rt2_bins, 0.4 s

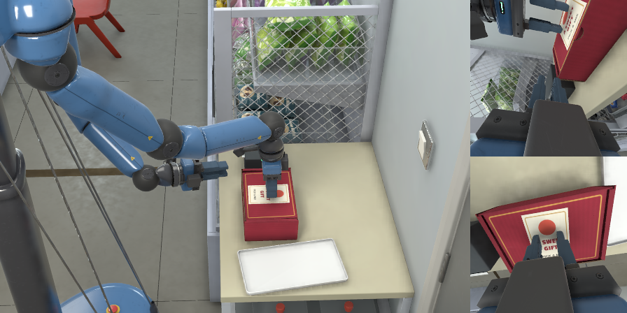R 589 -37 96, 3 -1 -100, -17 -99 0, 30. L 469 58 110, 99 10 -12, -11 -2 -99, 15. Base. Camera 212 -1414 1407, 15 75 -64, 98 -20 -1

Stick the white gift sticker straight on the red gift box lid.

0 125 129 120 128 128 128 174 119 181 147 129 128 127 26 128 128 128
